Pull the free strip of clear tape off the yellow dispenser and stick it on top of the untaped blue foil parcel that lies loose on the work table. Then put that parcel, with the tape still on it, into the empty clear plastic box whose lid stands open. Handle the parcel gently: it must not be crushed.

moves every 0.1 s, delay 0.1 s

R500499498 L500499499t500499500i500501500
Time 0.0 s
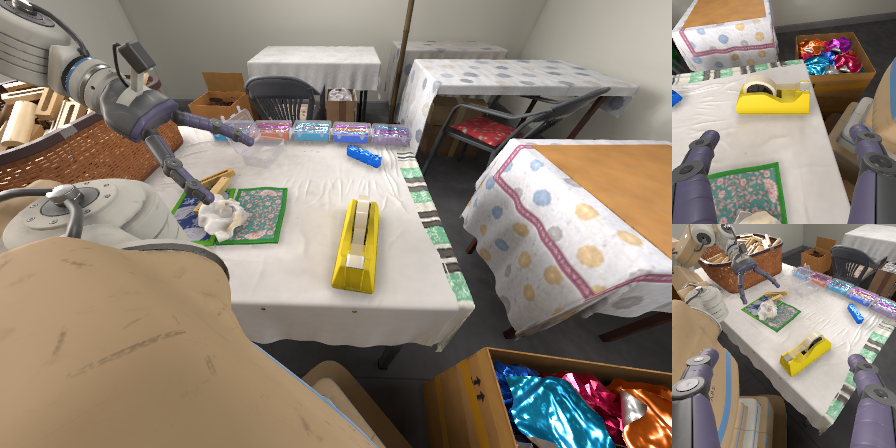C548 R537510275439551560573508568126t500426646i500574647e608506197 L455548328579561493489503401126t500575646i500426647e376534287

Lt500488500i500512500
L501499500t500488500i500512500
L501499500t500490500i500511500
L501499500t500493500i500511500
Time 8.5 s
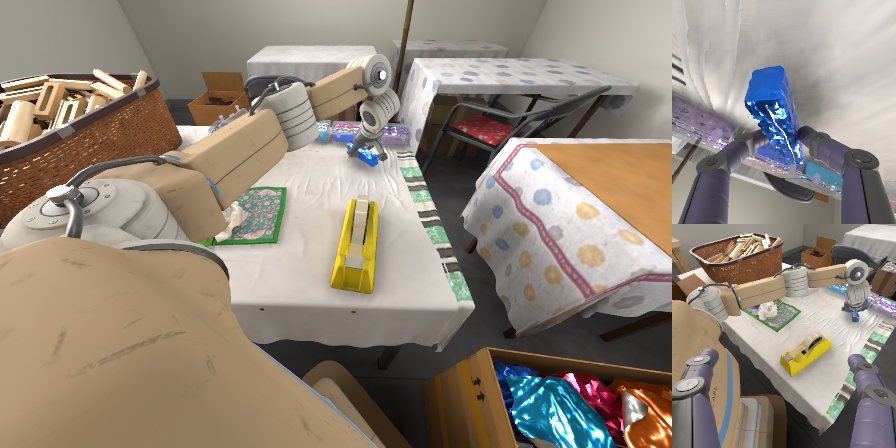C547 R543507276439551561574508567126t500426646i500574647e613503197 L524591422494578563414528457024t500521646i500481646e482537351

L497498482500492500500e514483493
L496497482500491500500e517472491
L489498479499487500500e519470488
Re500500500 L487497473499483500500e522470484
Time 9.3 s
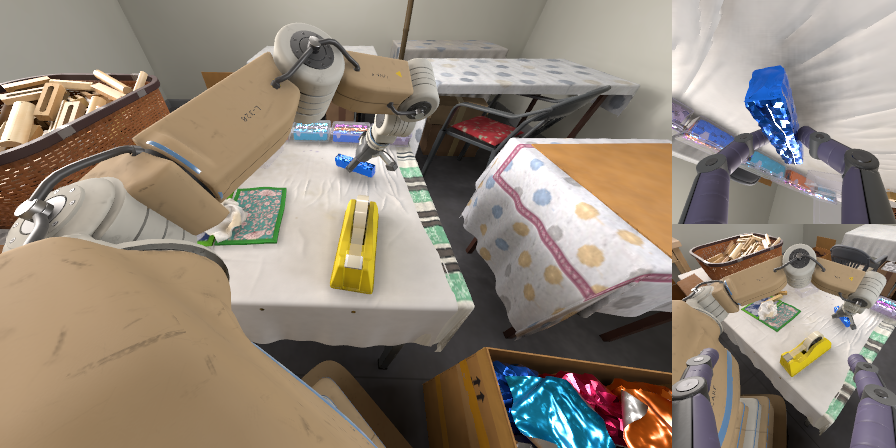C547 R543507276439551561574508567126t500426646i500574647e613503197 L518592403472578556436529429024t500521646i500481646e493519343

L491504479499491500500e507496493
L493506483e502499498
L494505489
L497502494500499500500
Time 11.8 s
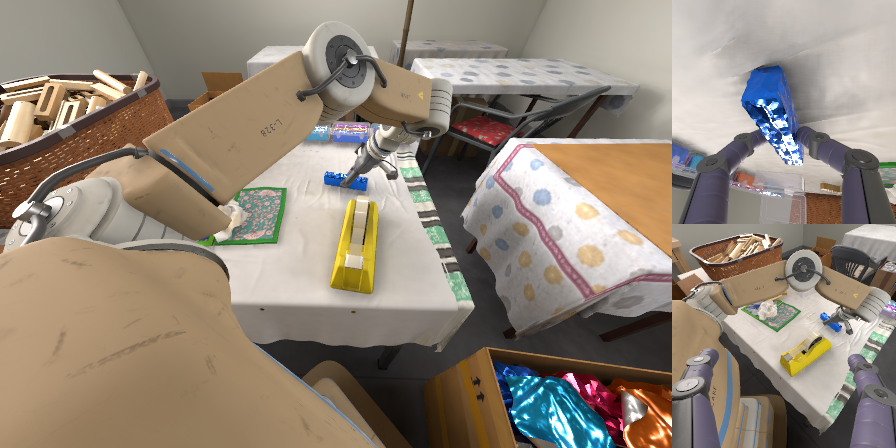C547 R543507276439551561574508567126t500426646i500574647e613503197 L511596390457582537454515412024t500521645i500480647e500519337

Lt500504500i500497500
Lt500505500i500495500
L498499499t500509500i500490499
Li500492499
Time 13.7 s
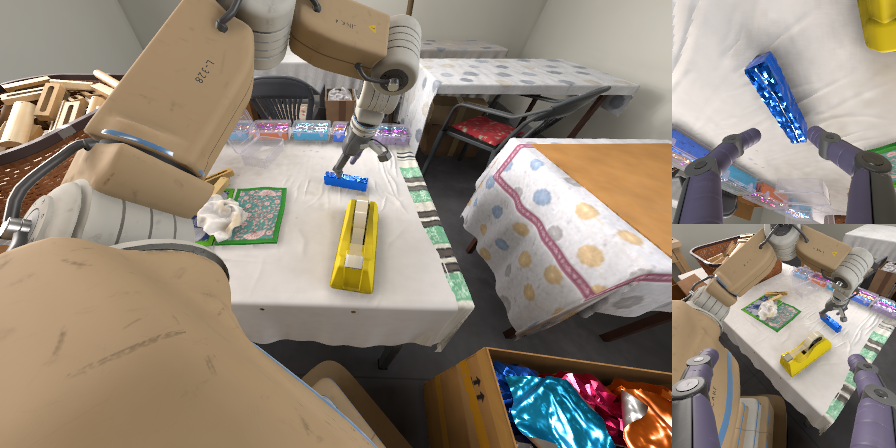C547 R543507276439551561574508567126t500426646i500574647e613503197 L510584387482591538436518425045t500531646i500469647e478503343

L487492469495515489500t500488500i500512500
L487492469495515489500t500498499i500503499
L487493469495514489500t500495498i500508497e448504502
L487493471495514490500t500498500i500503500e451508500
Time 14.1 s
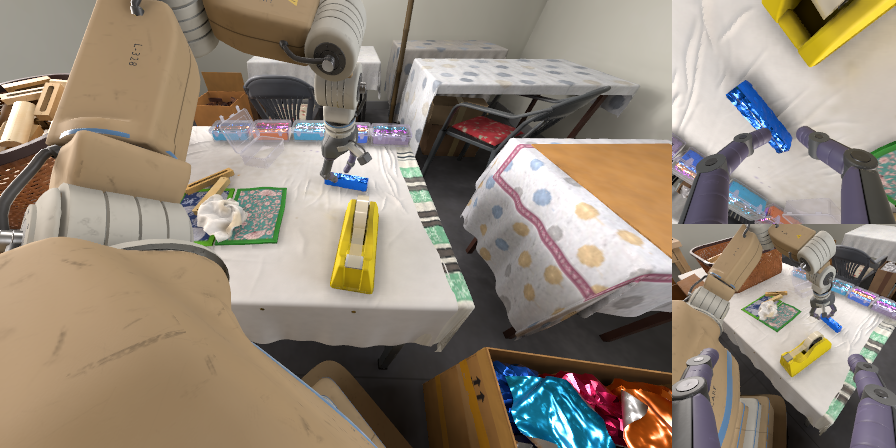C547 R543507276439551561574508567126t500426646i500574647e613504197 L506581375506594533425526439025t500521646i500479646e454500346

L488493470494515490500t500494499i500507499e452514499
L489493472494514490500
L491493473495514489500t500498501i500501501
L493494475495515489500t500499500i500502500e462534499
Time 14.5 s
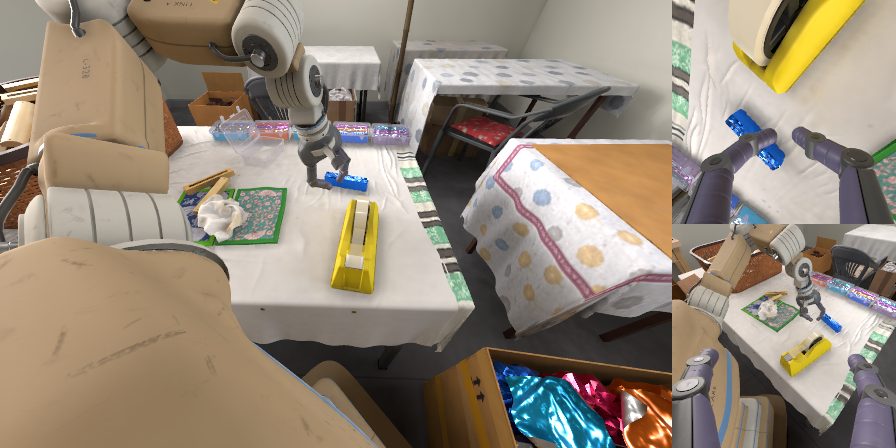C548 R537510275439551560573508568126t500426646i500574647e608506197 L494581360528593522418536455013t500516645i500486645e421511343

L495495476495515489500t500502501i500498501e468536498
L496495479495514490500t500501501i500499501e474534497
L498494480495515490500e478533496
L499495481495515490500
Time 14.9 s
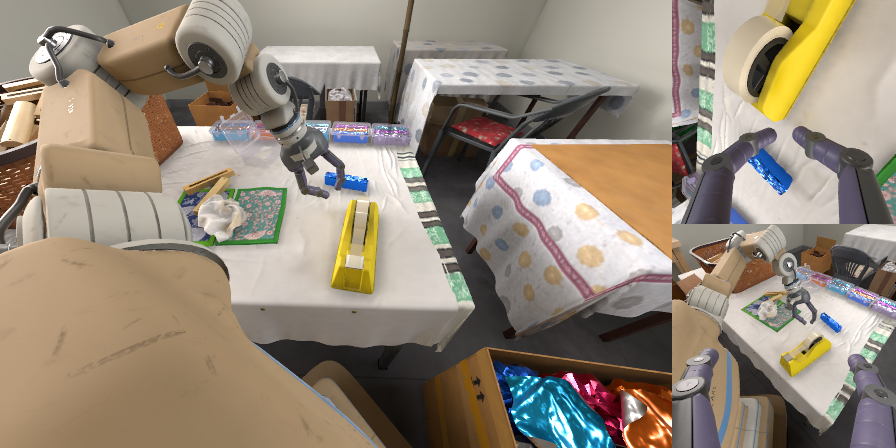C548 R537510275439551560573508568126t500426646i500574647e608506197 L493579351544589510417545468015t500517646i500485647e411523342

L500495481496515489500
L501495482496514489500
L501495481495515489500
L501496481495515489500
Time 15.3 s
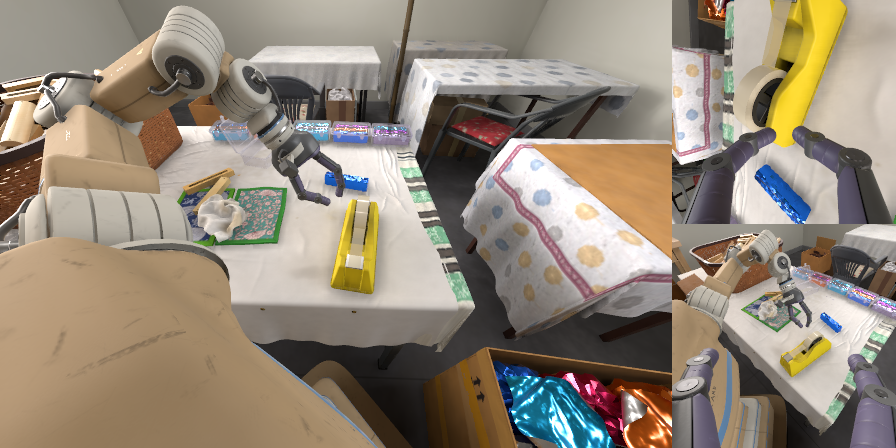C548 R537509275439551560573508568126t500426646i500574647e608506197 L494578344558581494419556483015t500517647i500484647e403535339

L501496481495515489500
L501496481495515489500
L501496481495515489500
L501496481495515489500
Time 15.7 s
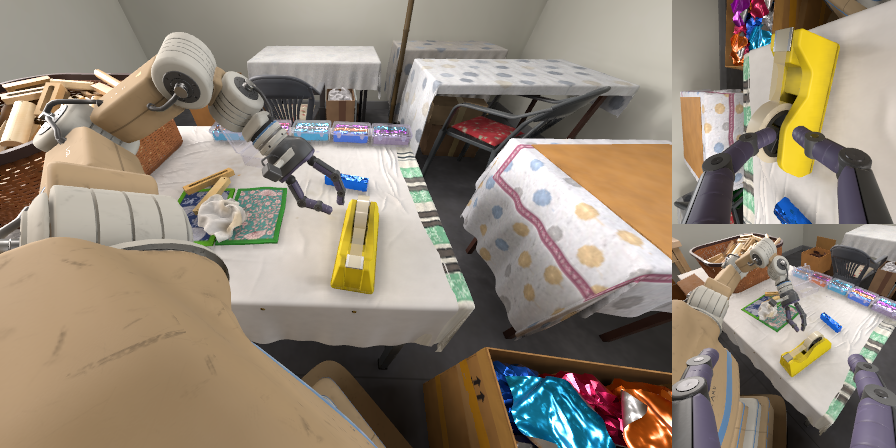C548 R537509275439551560573508568126t500426646i500574647e608506197 L495576336567570475427568495015t500517647i500484647e399543335

L501495482496514489500
L501496483496514490500
L501496483496513490500
L501497485496511492500
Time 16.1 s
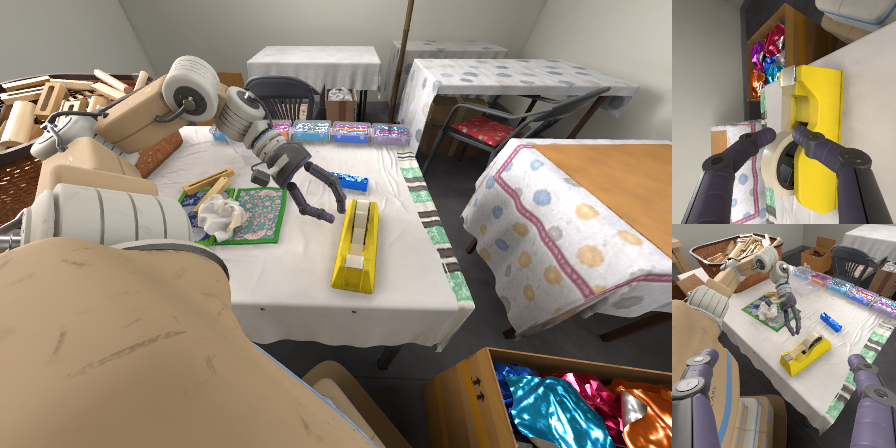C548 R537509275439551560573508568126t500426646i500574647e608506197 L495574327570556455440580506015t500517647i500484647e397547333

L500497488497509493500
L500497491498507495500
L500498493499505496500
hold
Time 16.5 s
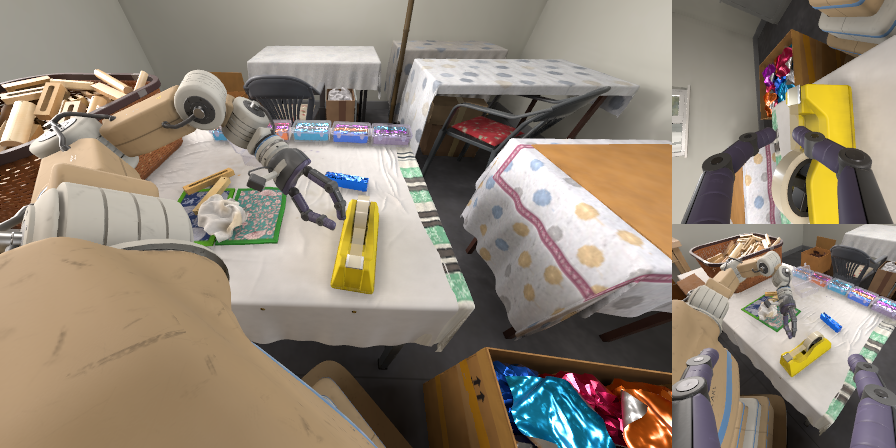C548 R537509275439551560573508568126t500426646i500574647e608506197 L496574323569549446447585509015t500517647i500484647e397547333

L500498498
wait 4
L501499498
hold
hold
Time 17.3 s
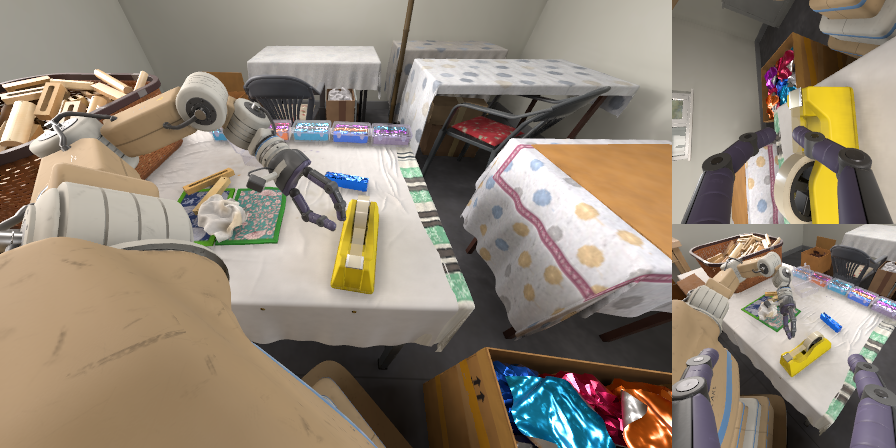C548 R537509275439551560573508568126t500426646i500574647e608506197 L496574323569548445448585509015t500517647i500484647e397547333

hold
L502505498
L504512498
L506516498499501500500
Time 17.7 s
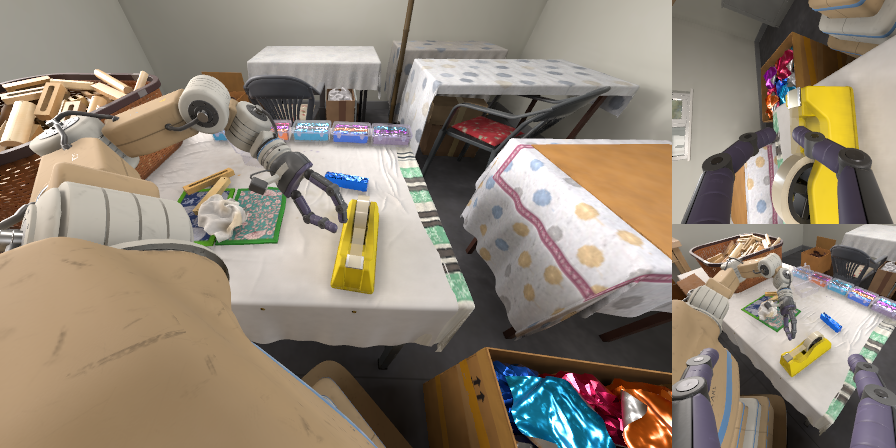C548 R537510275439551560573508568126t500426646i500574647e608506197 L497576323568548445448585509015t500517647i500484647e397546333

L507517498
L509514497
L510509496
L510506496
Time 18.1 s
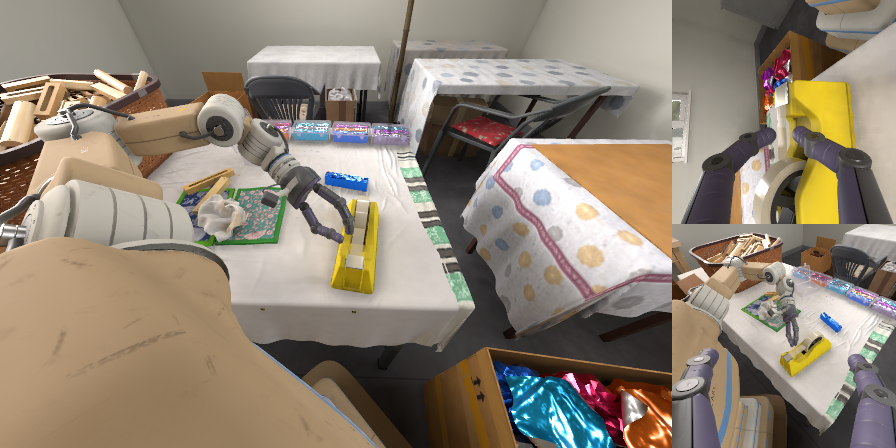C547 R543507276439551561574508567126t500426646i500574647e613504197 L507580324567548443448585509015t500517647i500484647e406542338

L510505497
L511504497
L510503497
L506501498
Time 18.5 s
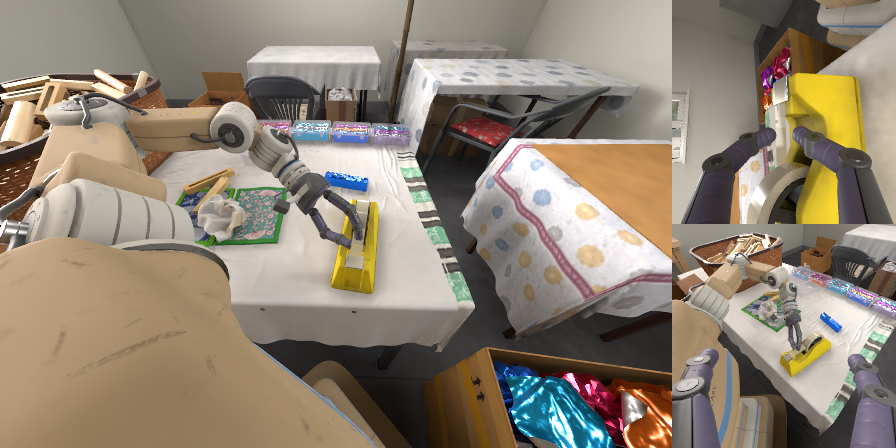C548 R537509275439551560573508568126t500426646i500574647e608506197 L505585321568548444448585509015t500517647i500484647e402541338

L502500498
hold
Lt500494500i500506500
hold
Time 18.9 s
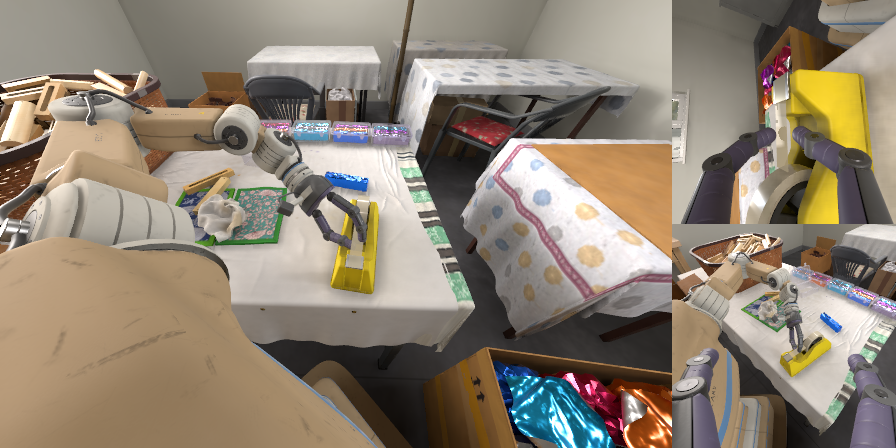C547 R543507276439551561574508567126t500426646i500574647e613504197 L512583323567548444448585509015t500516647i500485647e411538342

Lt500494500i500506500
Lt500494499i500501499
Lt500494499i500501499
Lt500497498i500507497
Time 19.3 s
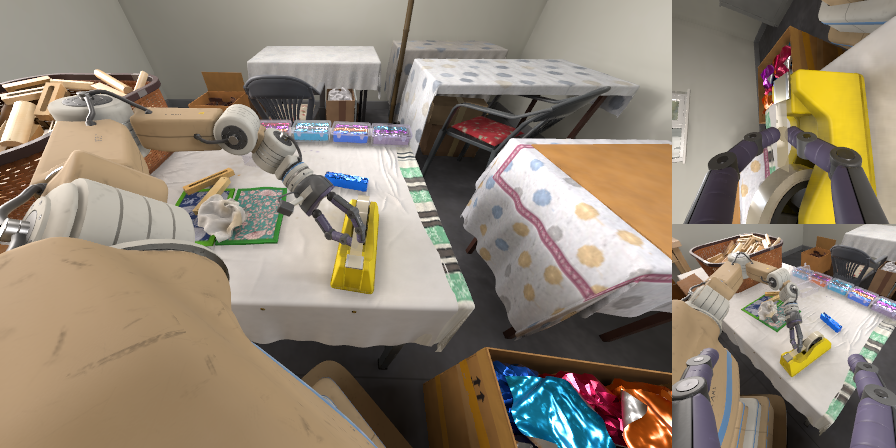C548 R537509275439551560573508568126t500426646i500574647e608506197 L506585321568548444448585509003t500508646i500488647e404540339

Lt500497498i500510496
Li500509497
hold
Lt500496498i500508497
L499498499i500509497
L499497499
hold
L499496499i500508497
L499496499
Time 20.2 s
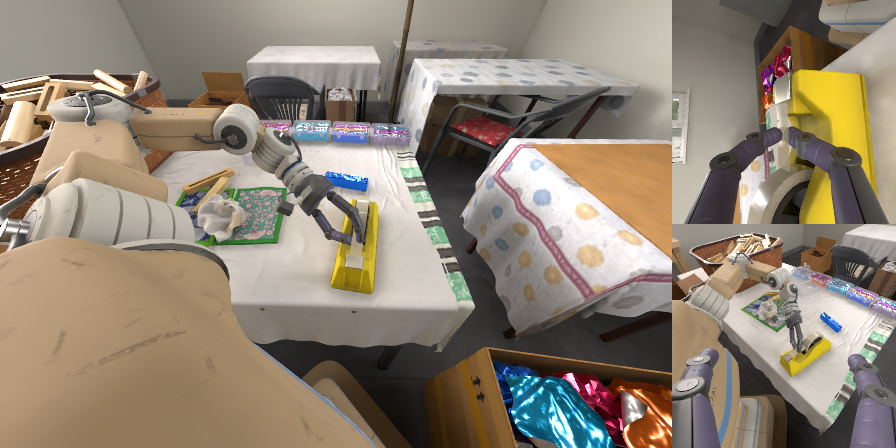C548 R537509275439551560573508568126t500426646i500574647e608506197 L506585321568548444448585509000t500508645i500491647e403540339

L499496499t500495498
L499496499
L499495499
L500496499i500504498
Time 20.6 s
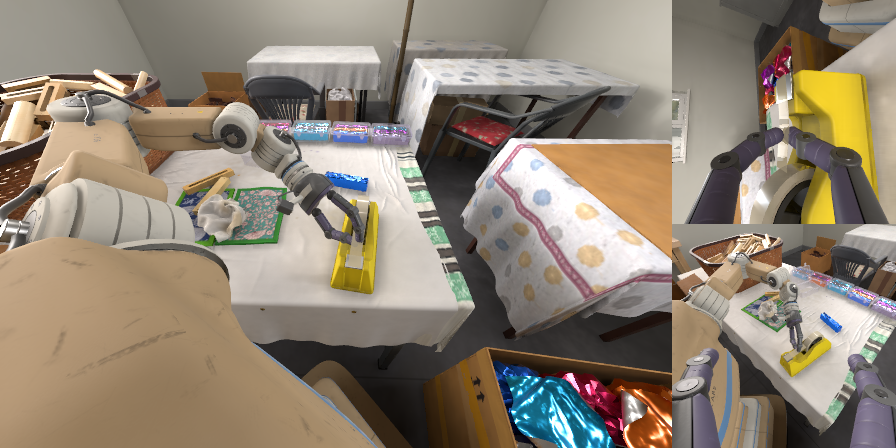C547 R543507276439551561574508567126t500426646i500574647e613504197 L512582323568548444448585509000t500507645i500493646e410538342

Lt500499499i500502499
hold
hold
L500491499
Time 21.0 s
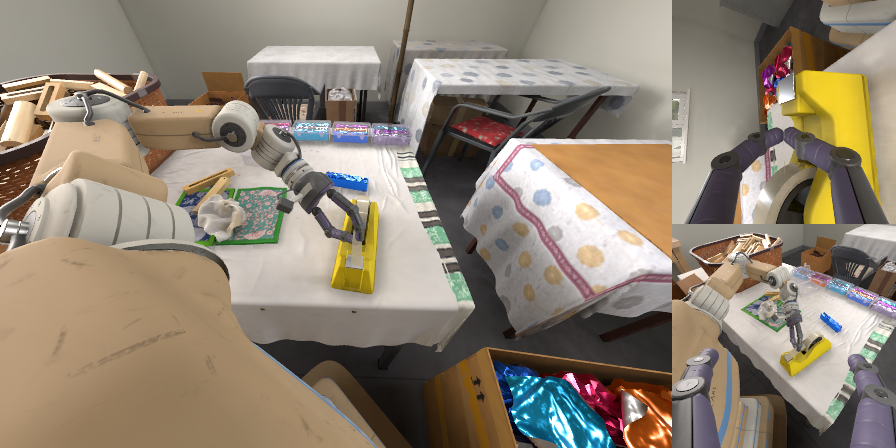C548 R537510275439551560573508568126t500426646i500574647e608506197 L506584321568548444448585509000t500507645i500493646e403540339

L500481499
L500472499
L499468501500498501500
L499471507500494503500
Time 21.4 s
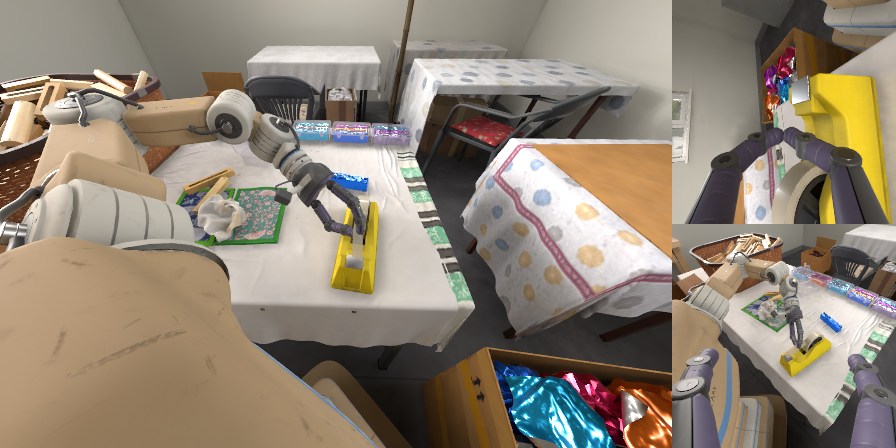C547 R543507276439551561574508567126t500426646i500574647e613504197 L512573323568548444448585509000t500507645i500493646e409537341

L498478514499491504500
L498486518499489505500
L498493520499487506500
L499496518499488506500
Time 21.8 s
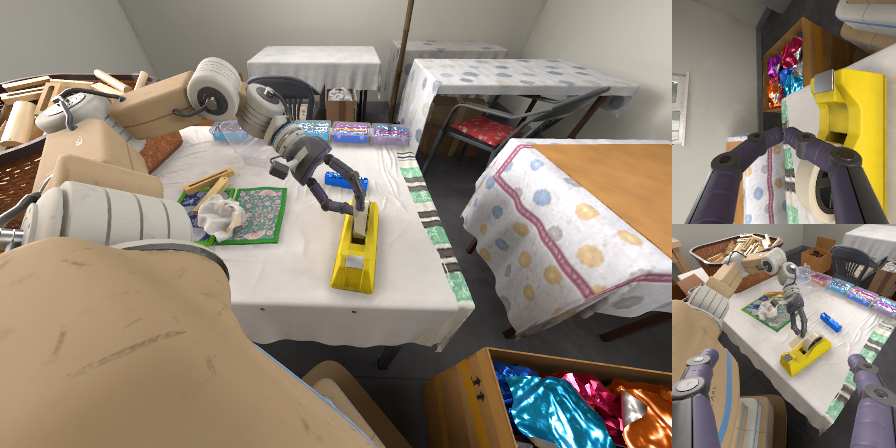C548 R537510275439551560573508568126t500426646i500574647e608506197 L505569327572551452443582502000t500507645i500493646e401540338

L499497516499489506500
L499497514499490505500
L499497512500492504500
L499497512500492504500
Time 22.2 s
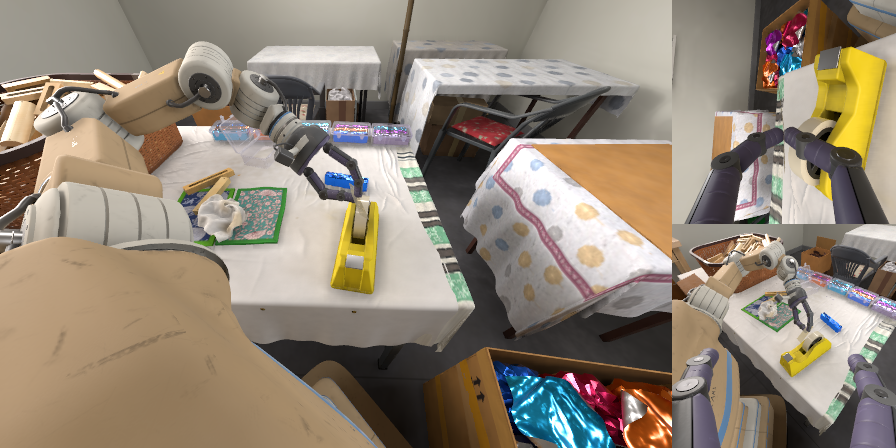C547 R543507276439551561574508567126t500426646i500574647e613504197 L511565336574556462437577491000t500507645i500493646e408537340

L499498511500492504500
L499498512500491504500
L499497512499491504500
L499497514499490505500
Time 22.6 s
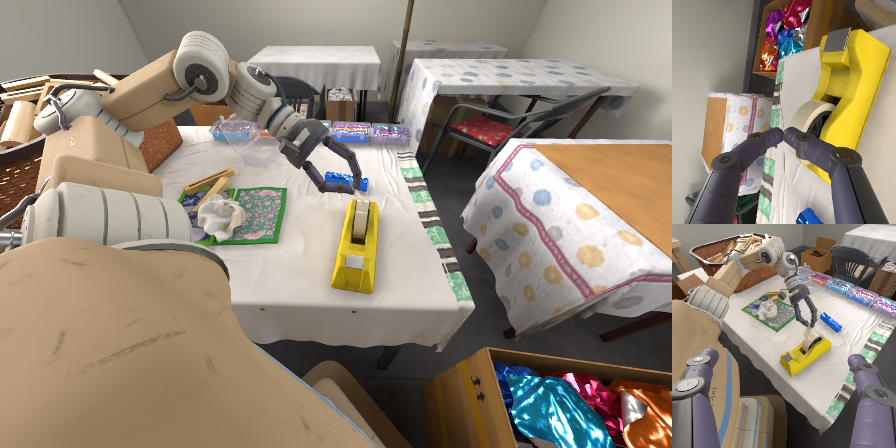C547 R543507276439551561574508567126t500426646i500574647e613504197 L511565343574561472434573482000t500507645i500493646e409536340

L499498517499489505500
L499499522498486507500
L498499525497483508500
L498500527497482508500
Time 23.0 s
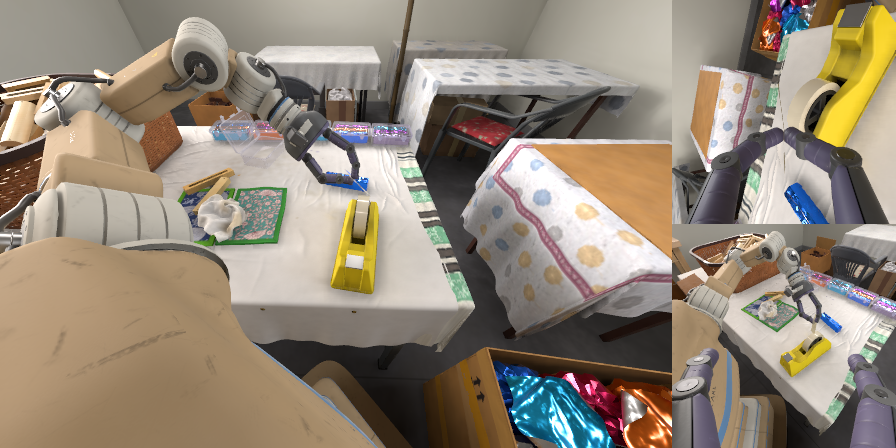C548 R537509275439551560573508568126t500426646i500574647e608506197 L504568349573565482433567469000t500507645i500493646e403536339

L498502528497482507500
L498503528496482507500
L498504528495482507500
L498506528494482506500t500498499
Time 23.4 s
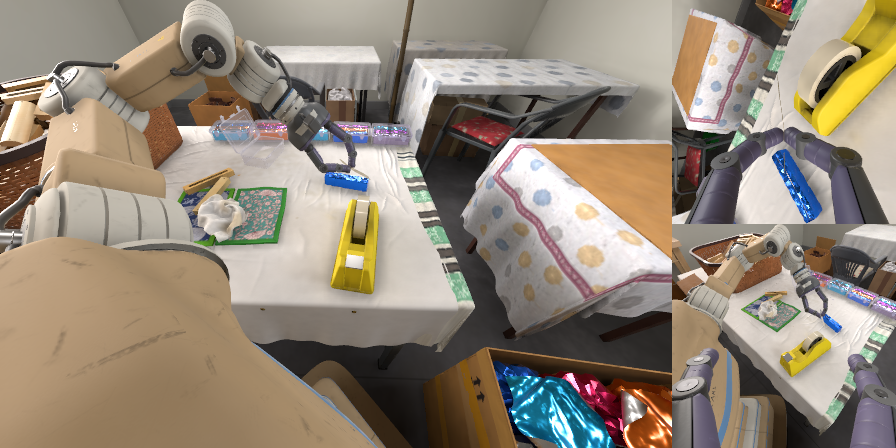C547 R543507276439551561574508567126t500426646i500574647e613504197 L509567365568573497437556446000t500507645i500493646e415529344

L499507527494482506500
L499507527494482506500
L499508528494482506500
L498508528494482505500
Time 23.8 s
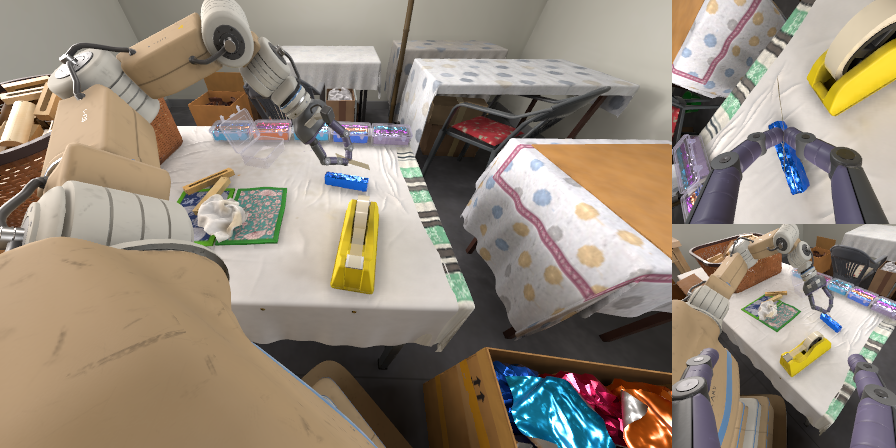C547 R543507276439551561574508567126t500426646i500574647e613504197 L509570375562579505447546429000t500507645i500493646e419526346

L498508526494483505500t500498500
L498508524495484505500
L499508522496486505500
L499508517496489503500
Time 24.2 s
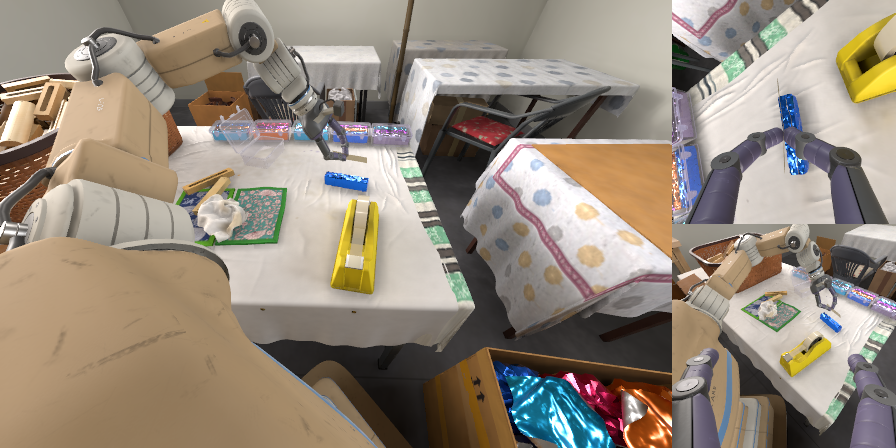C547 R543507276439551561574508567126t500426646i500574647e613504197 L508575389552584513465534413000t500507645i500493646e428521349

L500508511497492502500
L500508505
L500507501501498501500
L499504499
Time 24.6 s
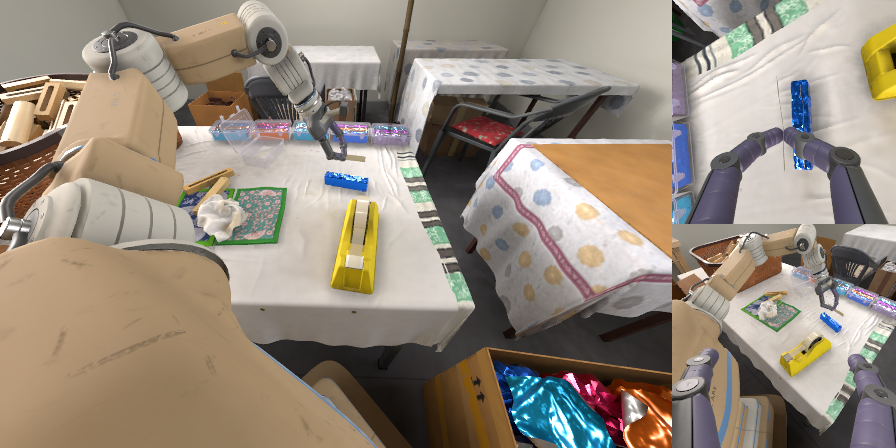C547 R543507276439551561574508567126t500426646i500574647e613504197 L508579393549586514473530409000t500507645i500492646e430522350

hold
hold
hold
hold
L500504499500502499500
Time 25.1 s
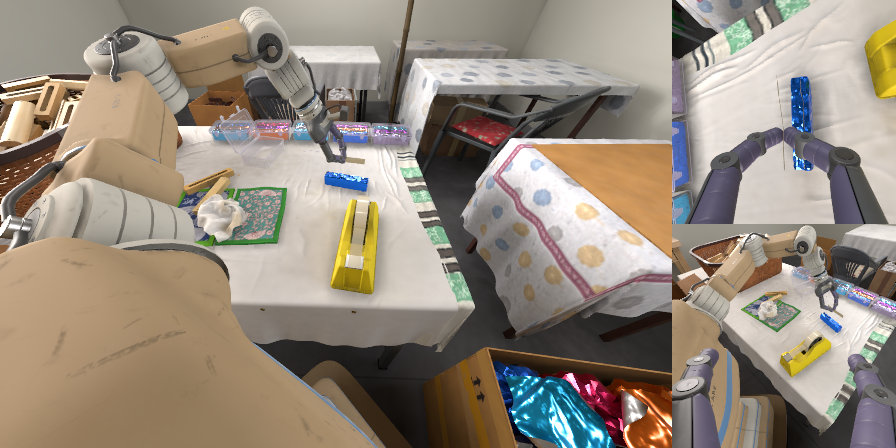C547 R543507276439551561574508567126t500426646i500574647e613504197 L507580393548586515473531409000t500507645i500492646e430522351

L501510499500504499500
L501512499500504500500
L500510499
L500510498500501500500
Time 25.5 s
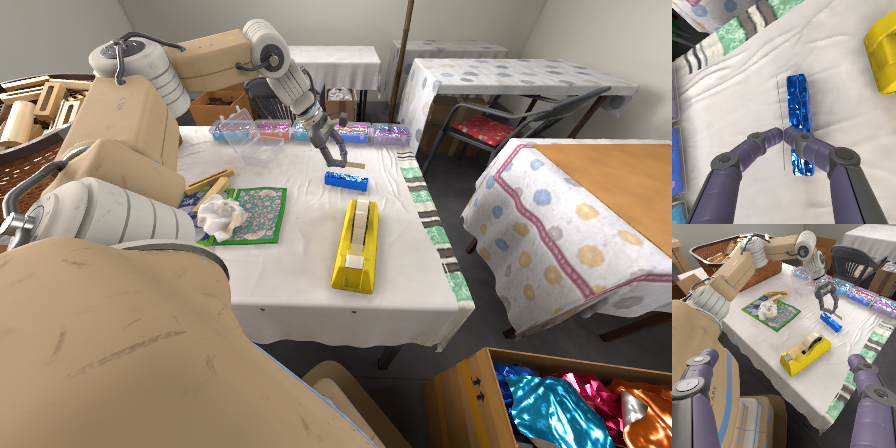C547 R543507276439551561574508567126t500426646i500574647e613504197 L508585393549586513469531410000t500507645i500492646e430524351

L500509498
L500508499
L499507499
L500503499
